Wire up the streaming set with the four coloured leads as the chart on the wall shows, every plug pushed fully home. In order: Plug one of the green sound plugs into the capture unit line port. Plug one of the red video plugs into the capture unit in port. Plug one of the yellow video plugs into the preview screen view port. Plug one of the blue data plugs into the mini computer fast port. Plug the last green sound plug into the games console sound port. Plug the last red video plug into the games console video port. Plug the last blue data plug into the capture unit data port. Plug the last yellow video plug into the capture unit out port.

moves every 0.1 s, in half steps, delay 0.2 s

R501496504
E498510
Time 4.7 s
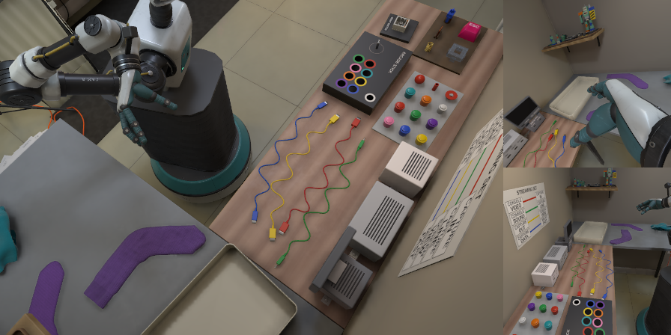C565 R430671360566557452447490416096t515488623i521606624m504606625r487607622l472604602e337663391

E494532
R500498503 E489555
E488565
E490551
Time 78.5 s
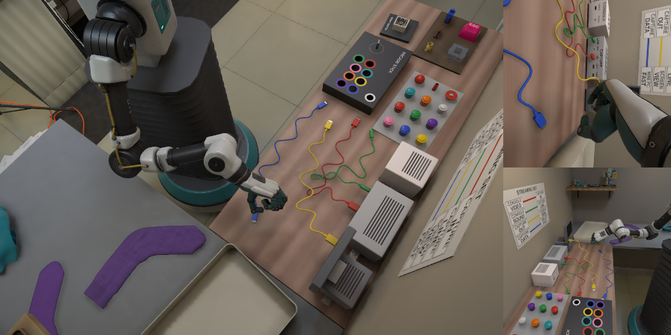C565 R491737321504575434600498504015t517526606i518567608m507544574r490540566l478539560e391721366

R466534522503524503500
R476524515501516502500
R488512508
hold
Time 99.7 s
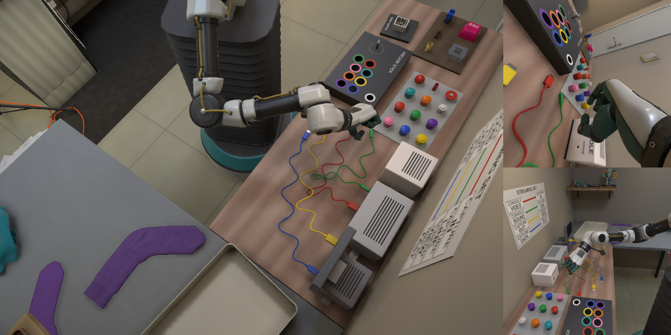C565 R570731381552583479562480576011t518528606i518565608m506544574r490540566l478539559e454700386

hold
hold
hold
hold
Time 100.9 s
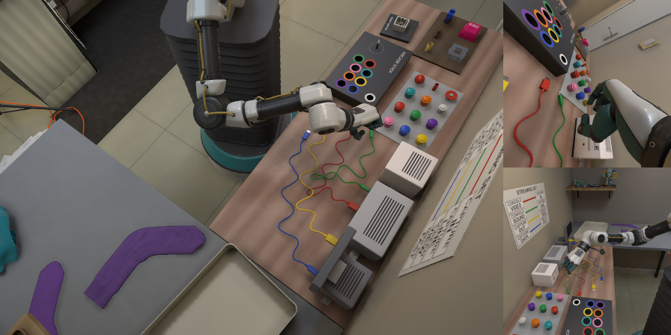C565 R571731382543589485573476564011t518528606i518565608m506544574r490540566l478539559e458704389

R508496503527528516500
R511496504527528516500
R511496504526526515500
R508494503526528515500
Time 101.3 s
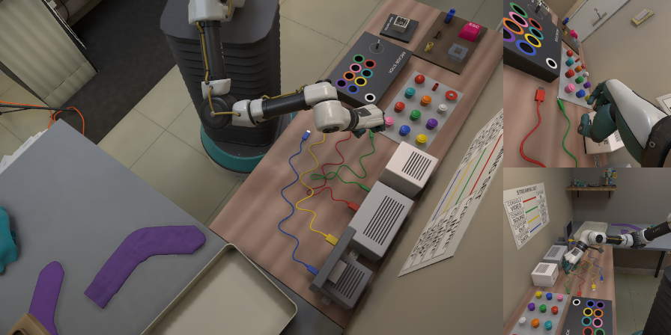C565 R573731382531595495586474544011t518528606i518565608m506544574r490540566l478539559e463707392

R507496502526528515500
R507496502526528515500
R508504503526526515500
R508510503526526515500
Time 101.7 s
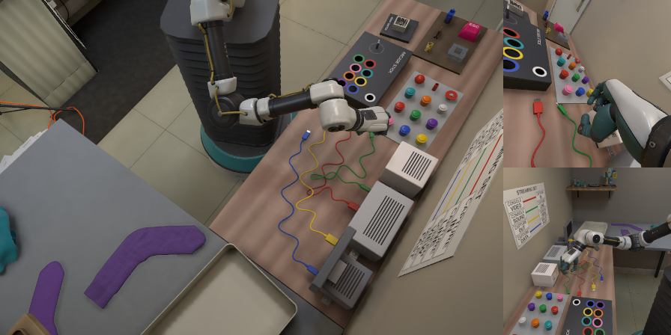C565 R574731383522597507595477523011t518528606i518565608m506544574r490540566l478539559e468709394

R508518503527526513500
R507524502526528515500
R507532502526528515500
R507540502526526515500
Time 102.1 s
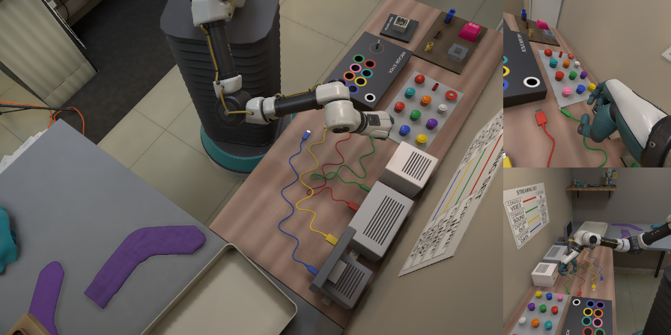C565 R576734383515596522599484502011t518528606i518565608m506544574r490540566l478539559e472711397

R507542502523524512500
R504538502520520511500
R503530503515516508500
R501520502510510505500
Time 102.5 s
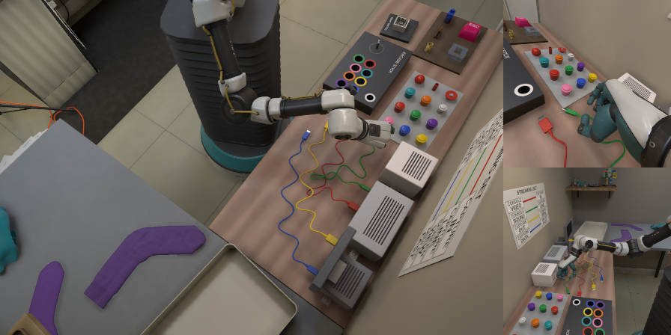C565 R577742384511593536598495483011t518528606i518565608m506544574r490540566l478539559e476714401

R500508503504506502500
hold
hold
hold
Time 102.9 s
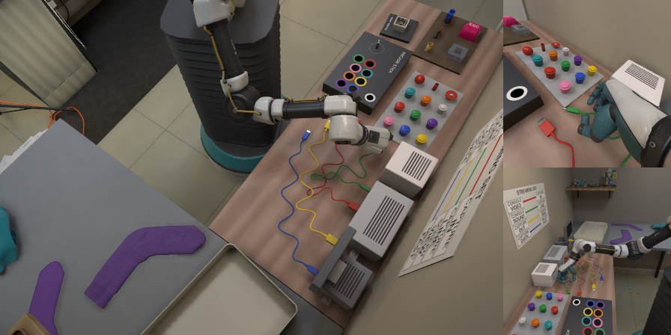C565 R578746384510590541597500476011t518528606i518565608m506544574r490540566l478539559e476715402

R503506510498496501500
R507516520500494500500
R511526528500492500500
R511530528500492500500
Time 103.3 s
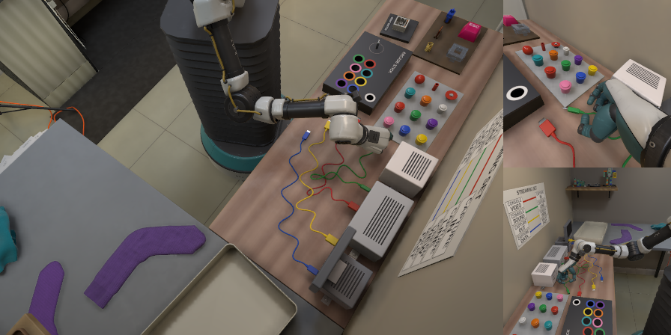C565 R578748386509591541598500478011t518528606i518565608m506544574r490540566l478539559e478715404

R508528522
R503524516500496500500
R499522508
R498518504
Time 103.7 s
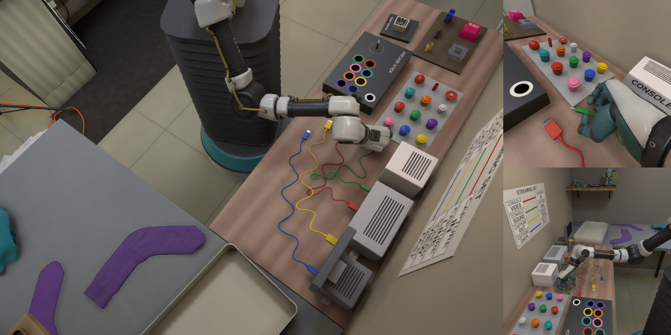C565 R580753390507591542598500482011t518528606i518565608m506544574r490540566l478539559e480717407

R498512504
hold
Rt500500501
Rt500504501i500496501
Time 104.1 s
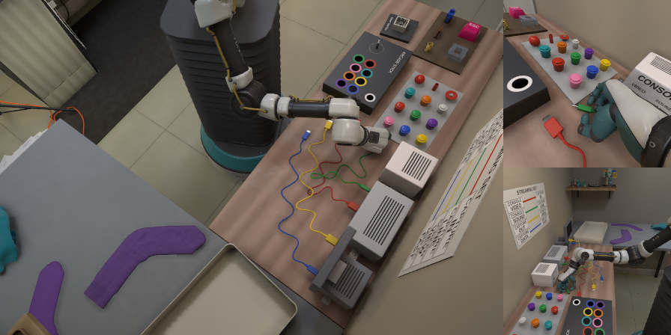C565 R580757390507591542598500483011t518529606i518565607m506544574r490540566l478539559e481718409

hold
Rt500504500i501495500
Rt500503500i501495500
Ri500495500
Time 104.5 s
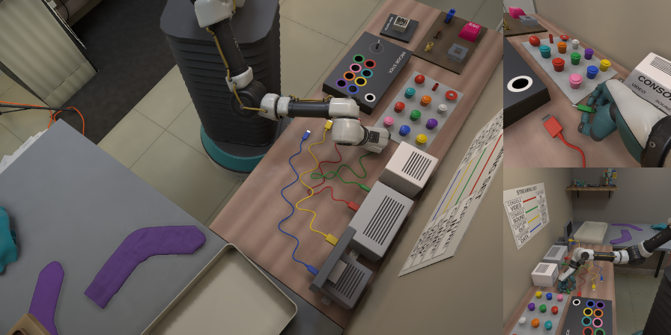C565 R580757390507591542598500483006t518532606i518561608m506544574r490540566l478539559e481718409

Rt499502500i500495500
Rt499503500i500498500
Rt500501499i501498499m500500499r500500499
Rt500505497i501495497m500500497r500500497l501500498
Rt500507496i501492495
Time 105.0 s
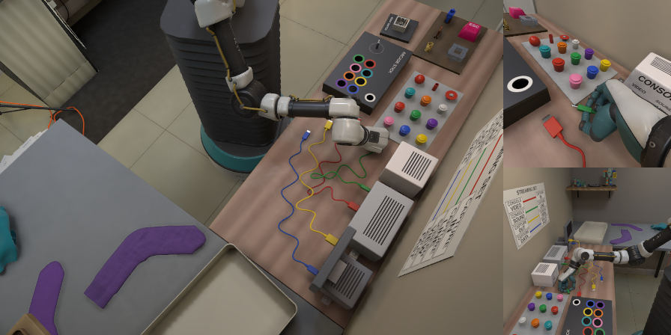C565 R580757390507591542598500483001t518534606i519557608m506544574r490540566l478539559e481718409

Rm500500497r500500497l501501497
Rt501508496i502491496m500500497r500500497
Rm500500497r500500497l500500498
Rm500500497r500500497l500500498
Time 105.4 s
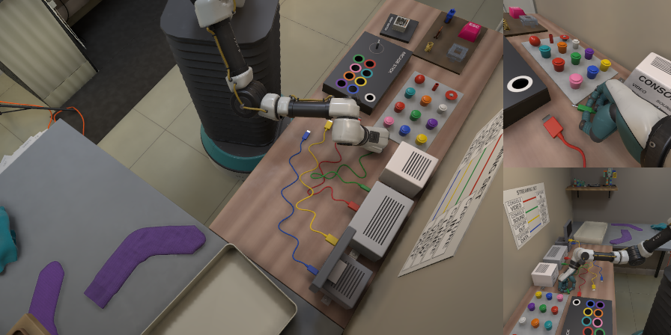C565 R580757390507591542598500483001t518535605i519557607m507544571r490540563l479540556e481718409

Rm500500497r500500497l500500498
hold
R497490503t500513494i501487493m500500497r500501498l500501498
R497474503500502500500t501515492i502485491m500500497l500501498
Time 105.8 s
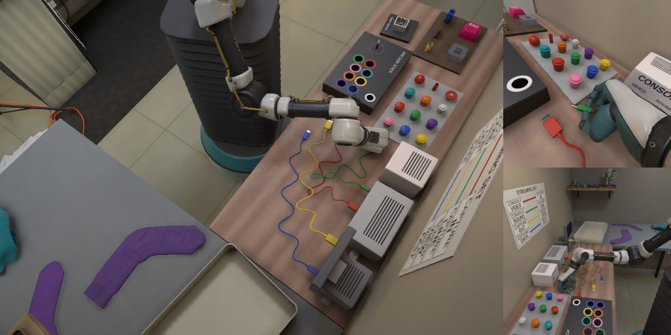C565 R580757390507591542598500483001t519535606i520556607m507544566r490540559l479540554e481718409

R497454500500506500500r500501498
R495436497499512498500t501510495i500489494m500501498l500501498
R492430494499522498500t501508496i501492495r499501499
R488436489500534500500
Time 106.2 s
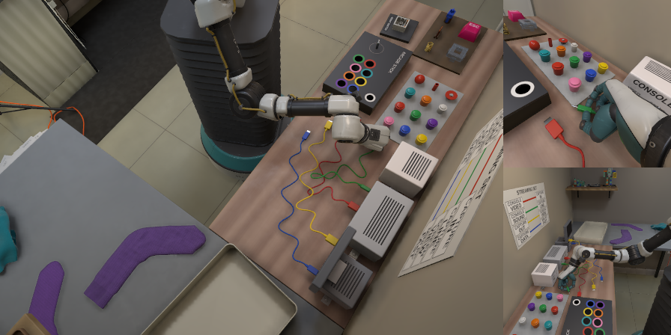C565 R580752390508591542598500480000t518535606i519556608m507544564r490541557l478541552e480718408

R487446488500540500500r499501499
R488450486500542500500r500501499
R490454488500542500500t501510495i502490494
R488460486500542500500t501509496i502491495
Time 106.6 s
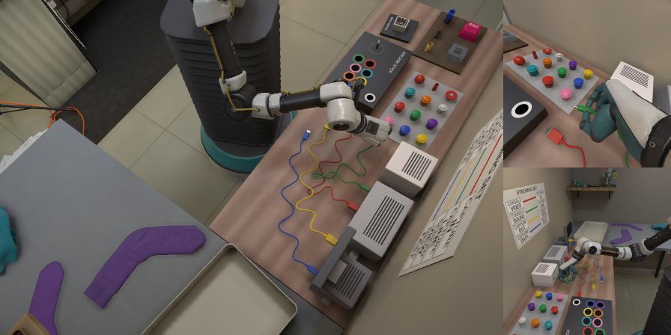C565 R578739387519591538590500456001t518535606i519556608m507545563r490542556l478542550e474718406

R487468488500542500500t501508497
R488472489499542498500
R488478489497544500500
R488486489498544501500t501509496
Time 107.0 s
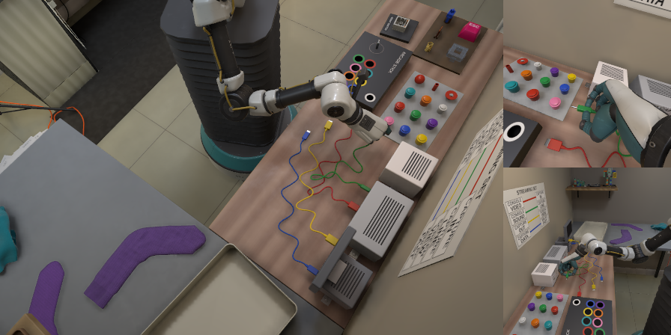C565 R577733384528591532576500435001t518535606i520556608m507545563r490543556l478542550e472719407

R488490489500544500500t502510495i501489493
R490494488500542500500i500490494
R490496488499542498500i500489493
R490498488498542501500t501512494i501488492
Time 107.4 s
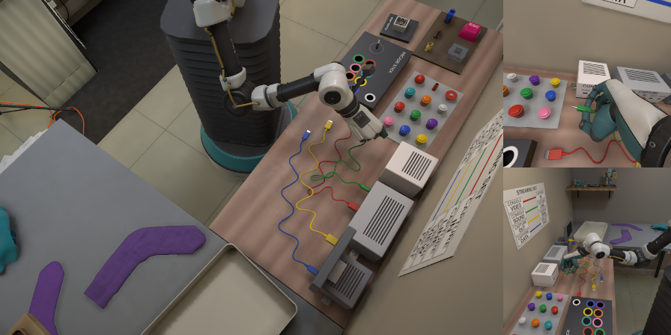C565 R575731381537591520550499414001t519535606i520556608m507545563r490543556l478542550e475723415

R488498489498544501500t500508496i502492495r500501500
R491496489498544501500
R491498489499544498500
R491496489499542498500t502510495i501490494
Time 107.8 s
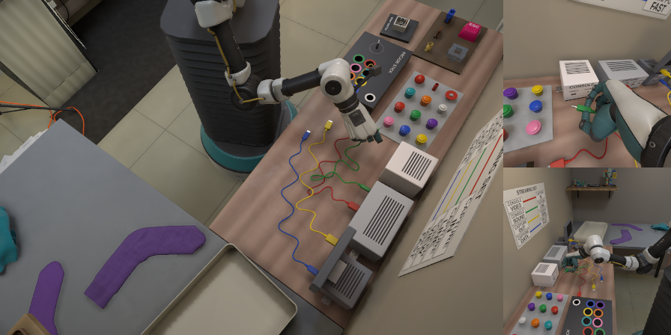C565 R573731378541591508523498403001t518535606i520556608m507545563r490543556l478542550e480726423

R488500489500542500500t501508496i500492495
R490502488498542501500i500492495
R491506489498542501500
R491510489499544498500
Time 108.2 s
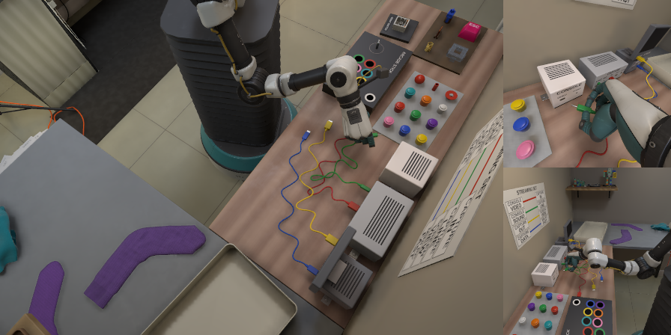C565 R571732374542591496495498400001t518534606i518556608m507545563r490543556l478542550e486726429

R490514488499544498500
R490520488500542500500
R491524487498542501500
R492528488498542501500
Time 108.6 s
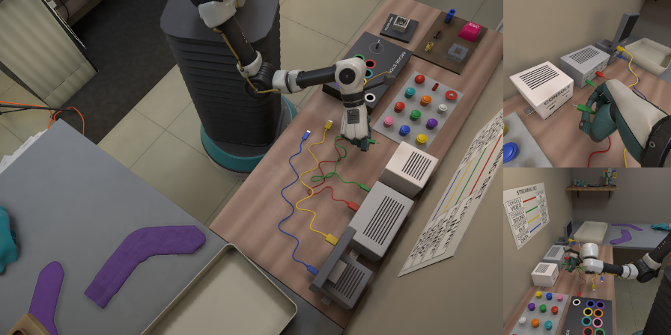C565 R570734372540590485470498405001t519534606i518556608m507545563r490543556l478542550e490726432

R492528491499542498500
R492524491499538498500
R493518492500530500500
R495512494500520500500
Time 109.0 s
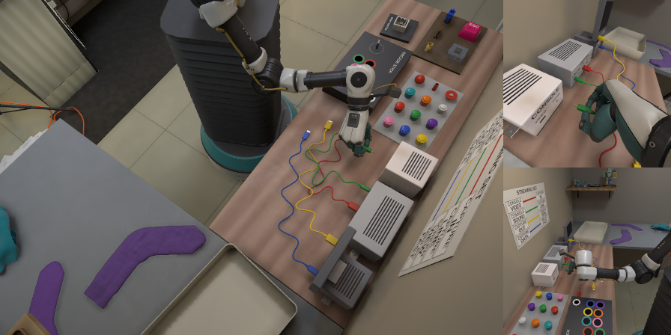C565 R568741368534590473442497419001t519534606i518556608m507545563r490543556l478542550e497723434

R496506498500512500500
hold
hold
hold
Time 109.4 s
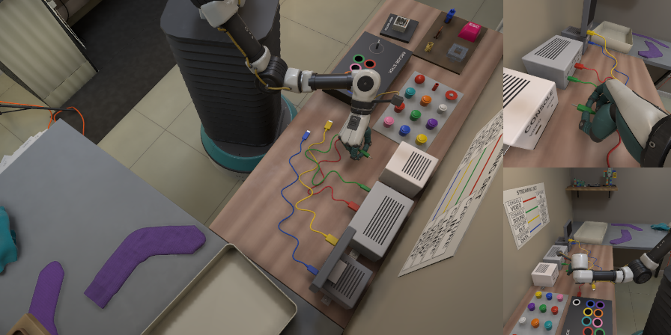C565 R567743367531590470434497425001t519534606i519556608m507545563r490543556l478542550e499722434

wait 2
R507502496500496500500
R518508490500492500500
R527514485500488500500
R530516482498486501500
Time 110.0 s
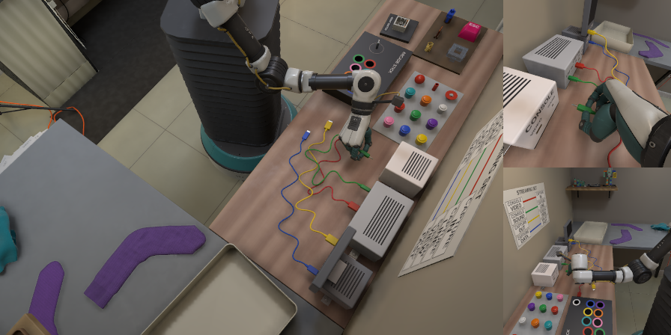C565 R569744366531590471436497423001t519534606i519556608m507545563r490543556l478542550e500721433

R527512485498490501500
R521508487500494500500
R510502494
R503498497
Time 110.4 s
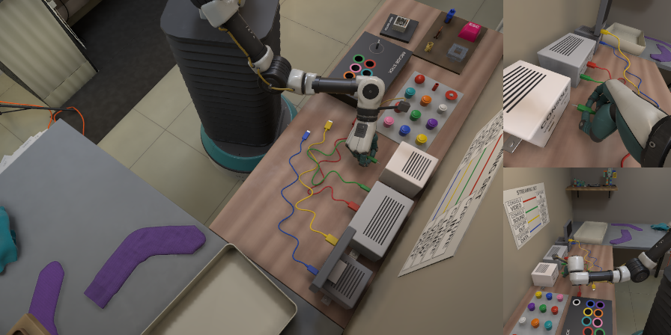C565 R574748363532591473441497419001t519534606i519556608m507545563r490543556l478542550e502719432

hold
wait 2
R504496499
R509496495
R510496494
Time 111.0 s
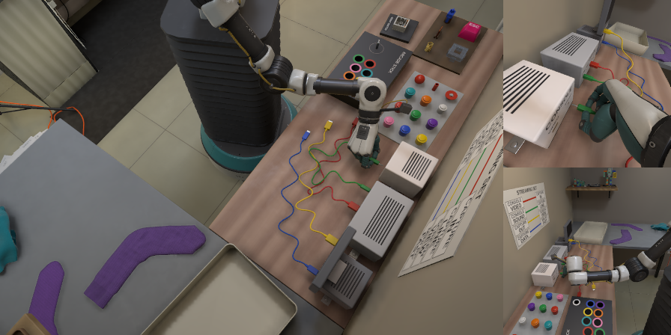C565 R575748362533590473441497419001t519534606i519556608m507545563r490543556l478542550e503719431

R509496495
R507496496
R507496496
Rt501509496i502491494
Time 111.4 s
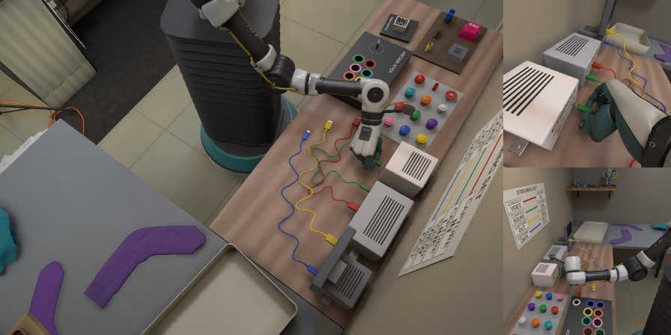C565 R577748361533591473441497419001t519534606i518556608m507545563r490543556l478542550e505717430

Rt501511495i502489493
Rt502512494i503488492
Rt502514493i503486491
Rt502516492i503485490
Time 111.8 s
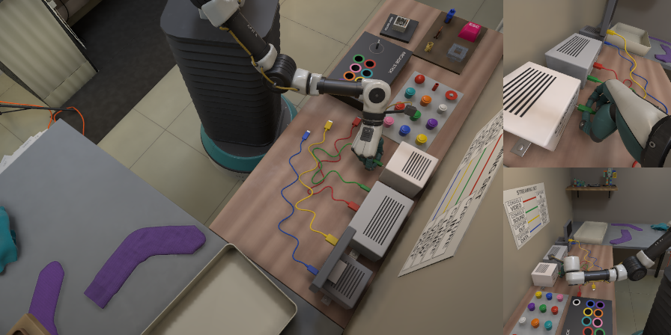C565 R577748361533590473441497419001t518534606i519556608m507545563r490543556l478542550e505717430

Rt502517490i504484488
hold
hold
hold
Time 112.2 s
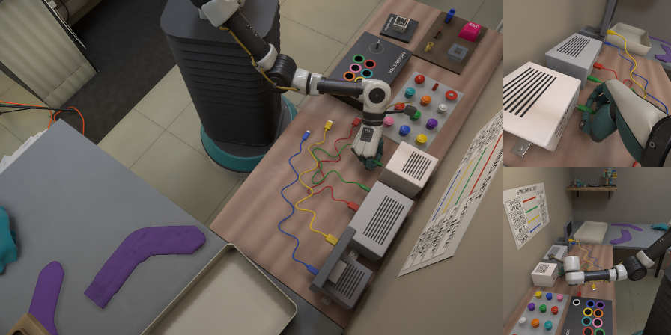C565 R578748361533590473441497419001t518534606i519556608m507545563r490543556l478542550e505717430

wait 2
R504496499499502498500
R507496496
R509494495499502498500
R507496496
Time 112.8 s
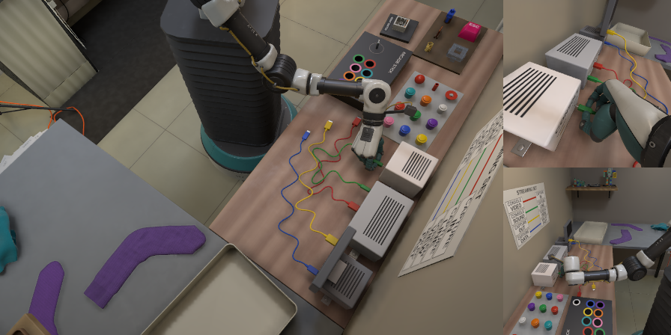C565 R578748360533590472441497419001t518534606i519556608m507545563r490543556l478542550e506717430

R506494498499502498500
R509494498499502498500
R509494498499502498500
R510494497499502498500
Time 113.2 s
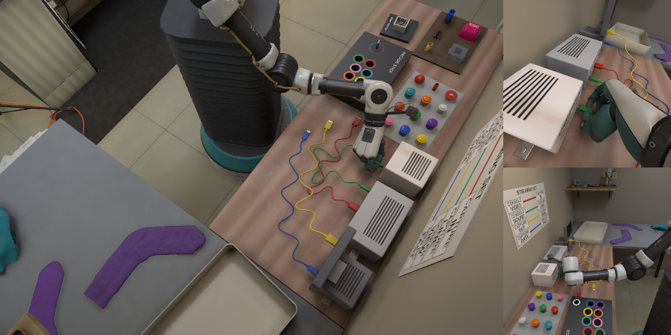C565 R578748360533590471440497420001t517535606i519556608m507545563r490543556l478542550e507716430

R510496497
R510494497499502498500
R512494495
R512494495
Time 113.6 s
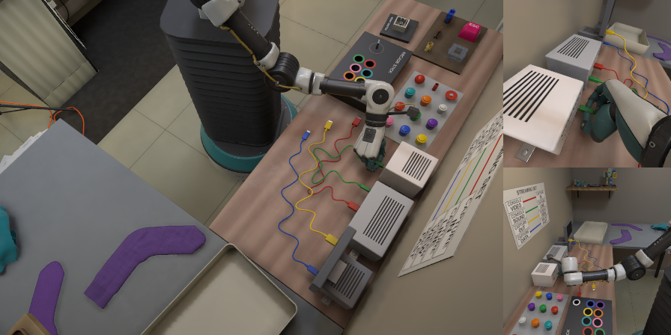C565 R579748359533590470438496421001t516535606i518556608m507545563r490543556l478542550e508715430

R510494497499502498500
R509494495
R509492495t506517491i504484489
R509492495499502498500
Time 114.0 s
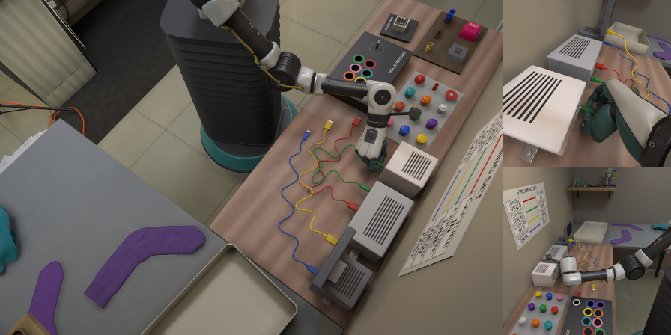C565 R580748359533589470437496422001t516535606i519556608m507545563r490543556l478542550e509714430

R510492494
R512492492
R513492491499502498500
R512492492
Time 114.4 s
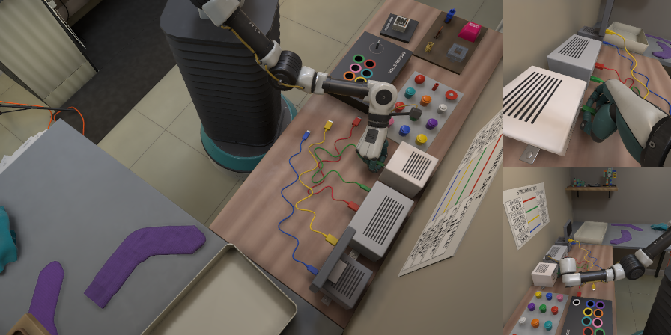C565 R581749358533589469437496423001t516535606i519556608m507545563r490543556l478542550e510713430

hold
hold
R503494500t504513493i503487492
R497496505t502505498i501495498
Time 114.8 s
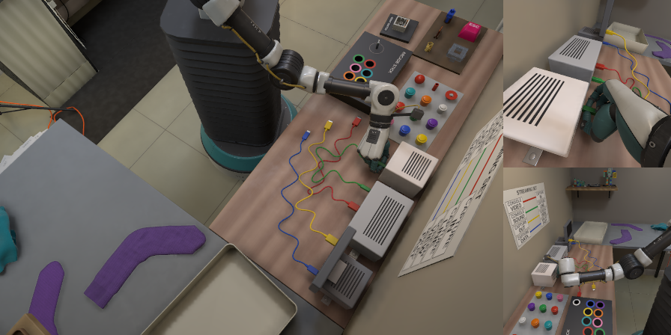C565 R581748358533589468436496423001t516535606i519556608m507545563r490543556l478542550e511712430

Rt500499500i500501500
R495496504t500496501i500503500
R492486507t499495501i499504500
R488476510t500496500
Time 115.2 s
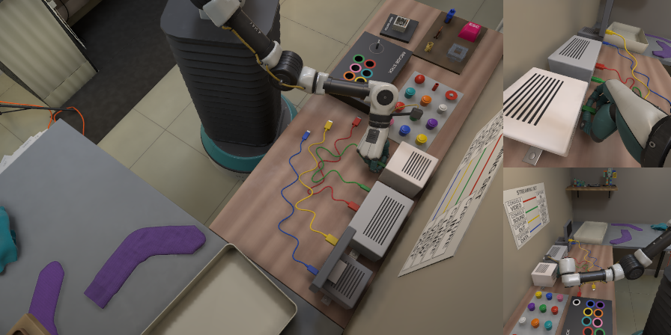C565 R581748358533589468436496423003t516533606i518558608m507545563r490543556l478542550e510713430

R479466518t500500499i499504500m500499502r500499502l500499501
R468466525m500499506r500498504l500499503
R467470526t501501500r500496505l501498506
R471476522m500500506r500498506l500499504
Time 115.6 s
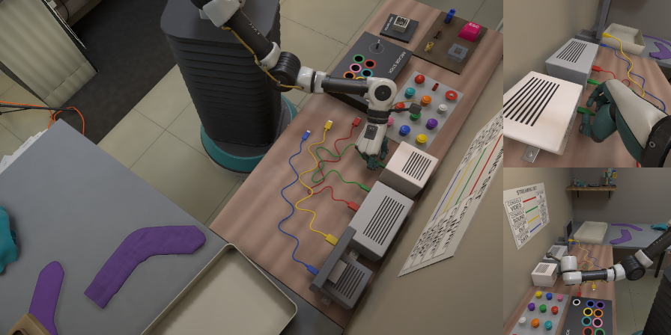C565 R579744360533589468436496423008t516530606i518562608m507544564r490543557l478541551e509715430

R485486513m500500506r500500504
R492494507r500501503l500500502
Rr500500502
Rm500500501r500500502
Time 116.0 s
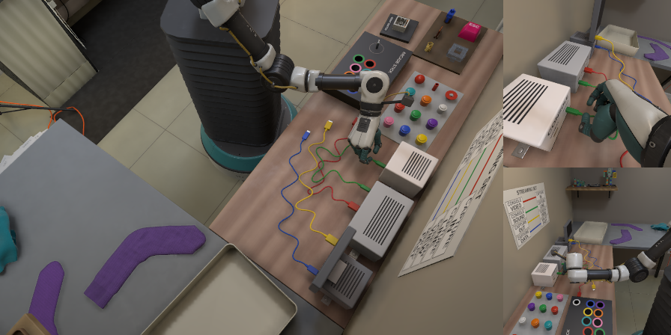C565 R574741364533589468436496423008t517531606i518563608m507544573r490541564l478540556e504718432

Rr500500502l501500502
R498494504500498500500t500493502i499506500
R497490508500492500500
R493484514500486500500t500495501l500499501
R492476518500478500500t500499498
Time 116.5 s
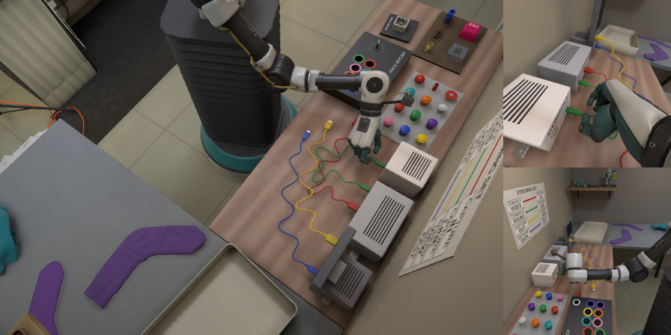C565 R574741364533589469437496423013t517527608i517566608m507544574r490540566l479540559e503719432

R488472523500470500500t500500498
R488468526500464500500
R486470530501460502500
R488472529501460502500
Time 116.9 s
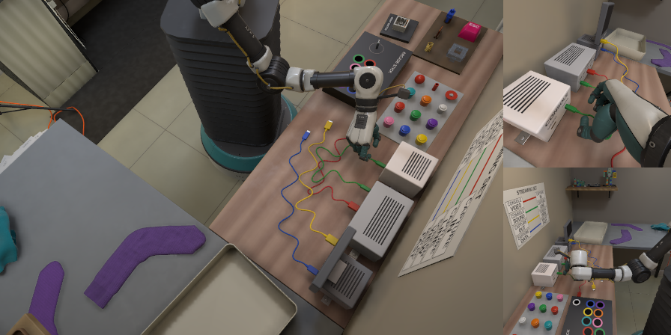C565 R573737367537589473447496415017t517525606i517569608m507544574r490540566l479539560e499721433

R488478529501460502500
R489480528500460500500
R489484528500460500500
R492488528500460500500
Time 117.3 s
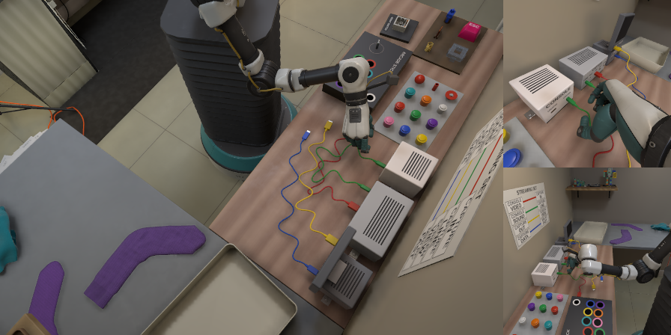C565 R571732373542590486475497403017t517525606i517569608m507544574r490540566l479539560e489726433

R492494528501460502500
R492496528501460502500
R491496526501460502500
R491496526501460502500
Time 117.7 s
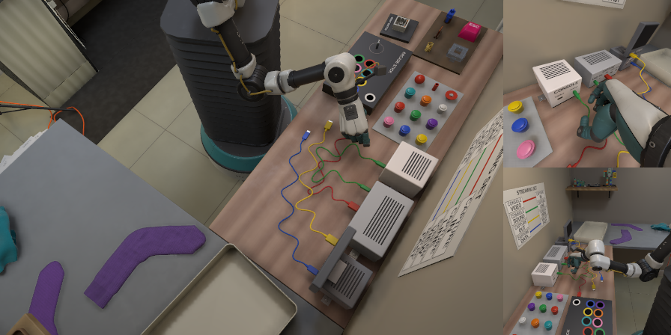C565 R570731378544590497499497400017t517525606i517569608m507544574r490540566l479539560e483728431

R492498528500460500500
R492500528500460500500
R492504528501458502500
R492508528501458502500
